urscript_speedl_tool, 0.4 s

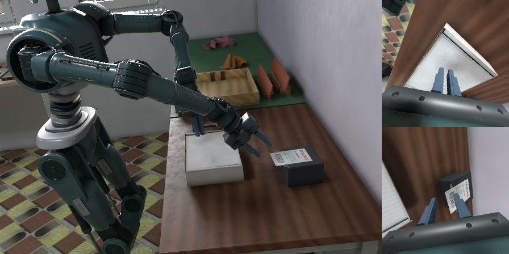R 153 644 1056, 66 75 4, 75 -66 4, 40. L -45 653 1223, 12 95 -28, 89 2 45, 9. Base. Camera 747, -5 46 89, 99 12 0

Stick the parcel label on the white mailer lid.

speedl(in_tool([-0.057, 0.018, 0.015, -0.25, 0.00, -0.02]), a=5) # right
rq_move(162) # right
speedl(in_tool([0.050, 0.109, -0.009, 0.26, -0.45, -0.07]), a=5) # left
rq_move(254) # left
set_base([0.000, 0.000, 0.000])
